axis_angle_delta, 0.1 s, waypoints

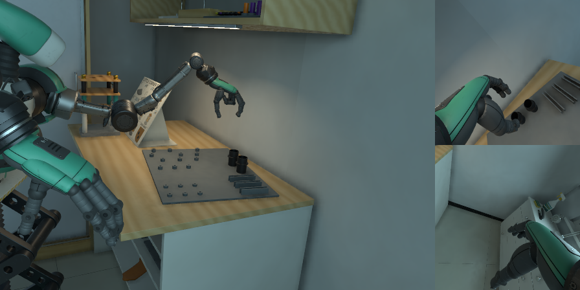R 402 -548 1036, 0 0 -100, 100 0 0, 96, tips 15 -12 123, 21 106 124, 4 106 125, -13 107 122, -28 104 102. L 725 280 1038, 13 2 -99, -99 -7 -13, 56, tips 15 -11 124, 24 -82 126, 6 -82 125, -10 -40 66, -21 -39 60. Base. Camera 540 -1001 1303, 11 95 -29, 99 -9 8

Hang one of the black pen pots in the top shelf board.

right position: 0.0 0.0 0.0
left position: 2.3 0.2 -3.6; rotation: 0.17 0.99 0.03 0.6; gripper: 5.6; thumb: 0.0 0.0 0.1; index: 0.0 0.0 0.0; middle: 0.0 0.0 0.0; ring: 0.0 0.0 0.0; little: 0.1 0.0 0.0
base: 0.0 0.1 0.0
